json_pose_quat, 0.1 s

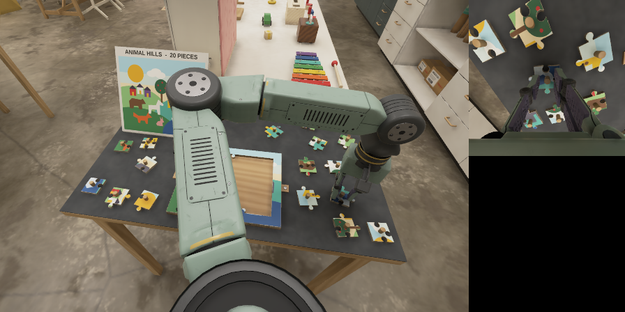R 581 -230 28, 0 0 -100, 31 95 0, 26. Base. Camera 233 12 529, 65 10 -75, 15 -99 0
{"arm": {"position": [0.581, -0.230, 0.028], "rotation": [0.001, 0.155, 0.988, -0.001], "gripper": 0.026}, "base": [0.000, 0.000, 0.000]}

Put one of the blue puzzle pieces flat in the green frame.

{"arm": {"gripper": 0.000}}
